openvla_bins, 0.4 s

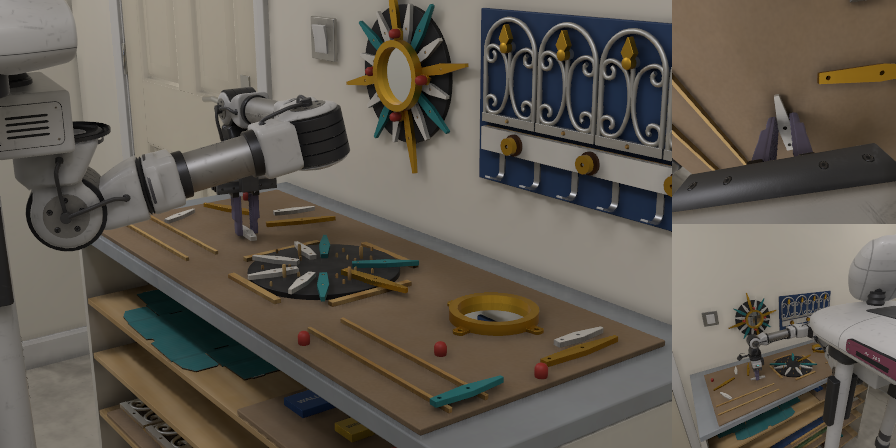R -164 6 1881, 3 96 28, 93 -13 33, 18. Base. Camera 569, -3 -96 -29

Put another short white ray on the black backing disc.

156 104 100 129 156 136 0 128 128 128
